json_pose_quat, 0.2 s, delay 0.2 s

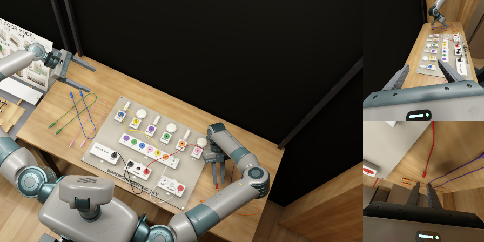R 495 -367 61, -56 -43 -71, 60 -80 0, 25. L 591 355 277, 25 -77 -59, -95 -31 0, 99. Base. Camera -93 -246 1751, 42 9 -90, 42 -90 11
{"right": {"position": [0.495, -0.367, 0.061], "rotation": [0.122, 0.878, 0.294, -0.358], "gripper": 0.025}, "left": {"position": [0.591, 0.355, 0.277], "rotation": [0.266, 0.720, -0.525, 0.368], "gripper": 0.099}, "base": [0.000, 0.000, 0.000]}

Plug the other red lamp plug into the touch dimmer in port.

{"right": {"position": [0.493, -0.368, 0.023], "rotation": [0.090, 0.908, 0.272, -0.305]}, "left": {"position": [0.590, 0.355, 0.277]}}
